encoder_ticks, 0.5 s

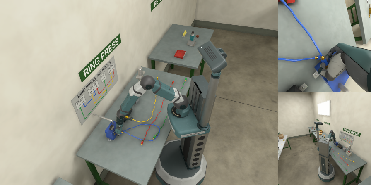R joints 3 39 110 14 -73, 560 -57 45, 3 -58 -82, 45 74 -51, 3, tips 20 34 106, 19 59 107, 7 45 62. Torso joints 661. Base. Camera 478 1004 1473, -8 -71 -70, -98 17 -7
2087,2497,3297,2206,1220,3,20,34,106,19,59,107,7,45,62,661,0,0,2048

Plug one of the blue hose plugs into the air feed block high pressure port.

2090,2499,3290,2215,1208,0,21,56,93,22,39,93,7,45,62,661,0,0,2048
